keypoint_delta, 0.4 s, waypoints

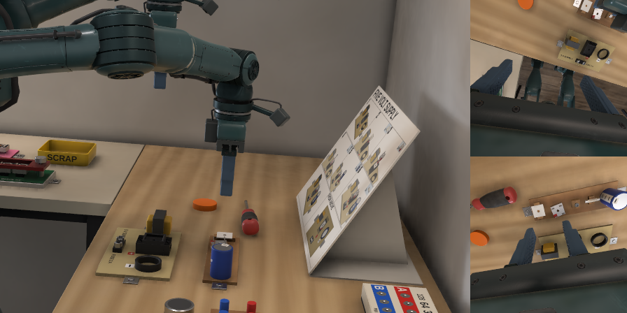R 15 407 1320, -1 100 0, 1 0 -100, 44. L -119 242 1429, 0 100 0, 7 0 -100, 110. Base. Camera 1346, 2 26 97, 100 -7 0

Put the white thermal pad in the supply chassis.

R502564526500499500499499500 L500500500 B500500500
